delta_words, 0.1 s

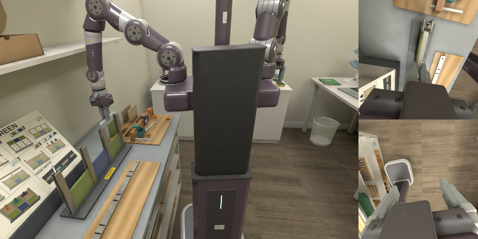R 502 350 1076, 0 100 0, 100 0 0, 94. L -394 432 876, -1 100 1, 98 1 -17, 8. Base. Camera 683, -2 47 88, 100 5 0

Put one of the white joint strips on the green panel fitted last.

R right 0 L right 1 down 5 tipnear 1 tipright 1 close 1 B500500500
